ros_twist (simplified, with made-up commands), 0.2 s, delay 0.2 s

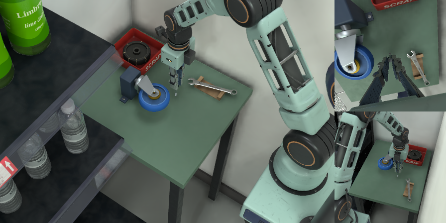R 488 -133 80, 0 -1 -100, 0 -100 1, 11. Camera 5 673 1287, 30 -47 -83, -83 -56 2

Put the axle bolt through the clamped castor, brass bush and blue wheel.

twist: {linear: {x: 0.007, y: 0.018, z: 0.204}, angular: {x: 0.00, y: 0.00, z: 0.00}}
gripper: {position: 0.000}
